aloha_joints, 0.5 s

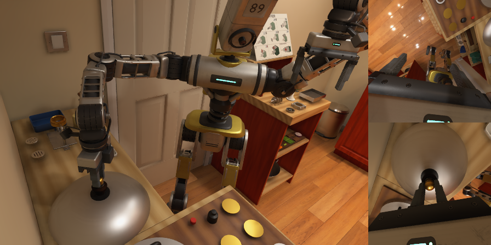R joints 102 46 -106 71 -80 86 -70, 537 -325 123, 0 0 -100, -100 -7 0, 24. L joints -15 141 53 92 143 -107 42, 334 226 431, 0 0 -100, 0 -100 0, 110. Torso joints 416. Base. Camera 1012 -55 656, -84 -8 -53, -16 98 10
[-0.269, 2.458, 0.921, 1.606, 2.488, -1.872, 0.734, 1.00, 1.776, 0.805, -1.847, 1.247, -1.393, 1.499, -1.230, 0.22, 0.416, 0.000, 0.000, 0.000]

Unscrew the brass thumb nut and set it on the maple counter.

[-0.270, 2.459, 0.921, 1.605, 2.488, -1.872, 0.734, 1.00, 1.749, 0.809, -1.810, 1.250, -1.421, 1.508, -2.408, 0.00, 0.416, 0.000, 0.000, 0.000]
